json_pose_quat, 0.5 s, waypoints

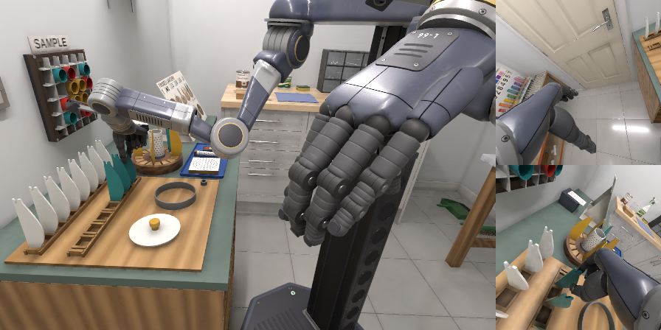R 506 -381 122, 6 -3 -100, -46 -89 0, 7, tips 15 31 125, 16 62 125, 6 44 74, -10 40 66, -22 39 60. L 360 312 358, 0 0 -100, -100 0 0, 96, tips 15 12 123, 21 -106 124, 4 -106 125, -13 -107 122, -28 -104 102. Base. Camera 537 449 485, -43 -79 -44, -89 46 5
{"right": {"position": [0.506, -0.381, 0.122], "rotation": [0.006, 0.970, -0.239, 0.034], "gripper": 0.007, "thumb": [0.015, 0.031, 0.125], "index": [0.016, 0.062, 0.125], "middle": [0.006, 0.044, 0.074], "ring": [-0.010, 0.040, 0.066], "little": [-0.022, 0.039, 0.060]}, "left": {"position": [0.360, 0.312, 0.358], "rotation": [0.001, 0.707, -0.707, 0.001], "gripper": 0.096, "thumb": [0.015, 0.012, 0.123], "index": [0.021, -0.106, 0.124], "middle": [0.004, -0.106, 0.125], "ring": [-0.013, -0.107, 0.122], "little": [-0.028, -0.104, 0.102]}, "base": [0.000, 0.000, 0.000]}

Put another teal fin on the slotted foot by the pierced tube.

{"right": {"rotation": [0.006, 0.971, -0.238, 0.034], "gripper": 0.000, "thumb": [0.015, 0.040, 0.124], "index": [0.016, 0.055, 0.126], "ring": [-0.010, 0.041, 0.066], "little": [-0.021, 0.039, 0.059]}, "left": {"position": [0.361, 0.312, 0.358]}}
